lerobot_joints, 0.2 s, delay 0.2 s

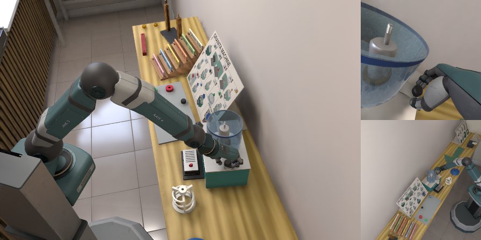R joints 68 38 105 -1 13, 303 -553 956, 14 2 -99, 20 -98 1, 34, tips 15 22 125, 24 71 125, 7 72 125. Torso joints 692. Base. Camera -386 -654 1954, 63 25 -74, 31 -95 -6
{"j1.pos": 68.4, "j2.pos": 38.1, "j3.pos": 105.0, "j4.pos": -1.5, "j5.pos": 12.9, "grip.pos": 36, "thumb_x.pos": 15.4, "thumb_y.pos": 22.2, "thumb_z.pos": 124.7, "index_x.pos": 24.2, "index_y.pos": 71.3, "index_z.pos": 125.3, "middle_x.pos": 6.8, "middle_y.pos": 71.8, "middle_z.pos": 125.2, "t1.pos": 692.2, "forward.pos": 0.0, "left.pos": 0.0, "turn_left.pos": 0.0}

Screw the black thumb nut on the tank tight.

{"j1.pos": 68.5, "j2.pos": 39.7, "j3.pos": 100.7, "j4.pos": 2.5, "j5.pos": 12.2, "grip.pos": 36, "thumb_x.pos": 14.9, "thumb_y.pos": 21.6, "thumb_z.pos": 124.7, "index_x.pos": 24.2, "index_y.pos": 70.9, "index_z.pos": 125.3, "middle_x.pos": 6.8, "middle_y.pos": 71.6, "middle_z.pos": 125.2, "t1.pos": 692.2, "forward.pos": 0.0, "left.pos": 0.0, "turn_left.pos": 0.0}
